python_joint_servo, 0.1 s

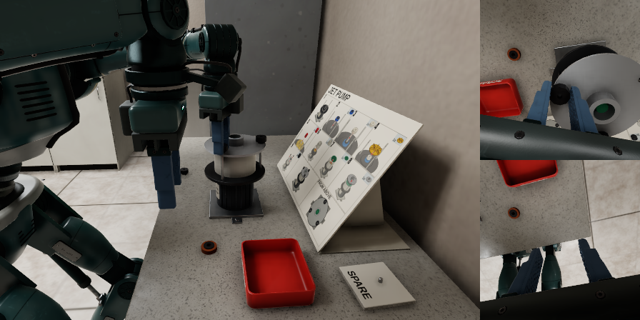R joints 114 62 -98 116 -74 96 -128, 392 -267 216, 0 1 -100, 1 -100 -1, 50. L joints 98 10 -89 83 97 -94 -127, 461 -20 180, 0 0 -100, 35 94 0, 25. Torso joints 327. Base. Camera 462 -614 404, 6 92 -40, 100 -6 0
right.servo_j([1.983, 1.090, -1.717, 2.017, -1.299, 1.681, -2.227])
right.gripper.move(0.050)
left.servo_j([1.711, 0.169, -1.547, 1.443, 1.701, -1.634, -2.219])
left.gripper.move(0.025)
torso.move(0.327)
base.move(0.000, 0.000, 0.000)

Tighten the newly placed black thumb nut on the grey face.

right.servo_j([1.981, 1.091, -1.718, 2.018, -1.302, 1.678, -2.227])
left.servo_j([1.697, 0.168, -1.534, 1.443, 1.687, -1.643, -2.680])
left.gripper.move(0.035)
torso.move(0.329)
